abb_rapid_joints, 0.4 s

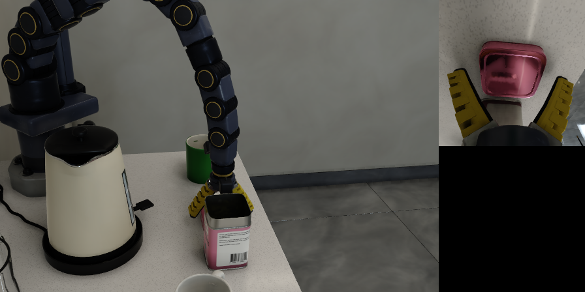R joints -8 20 -7 23 15 9 52, 416 108 27, 1 0 -100, 71 71 0, 80. Camera 806 -488 540, -50 74 -46, 82 57 3
MoveAbsJ [-8.5,20.1,-7.0,23.1,15.2,9.1,52.3], vmax, fine, tool0;
g_MoveTo 79.5;

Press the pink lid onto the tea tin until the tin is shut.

MoveAbsJ [-8.2,20.6,-7.2,22.9,15.1,8.8,52.5], vmax, fine, tool0;
g_MoveTo 72.6;
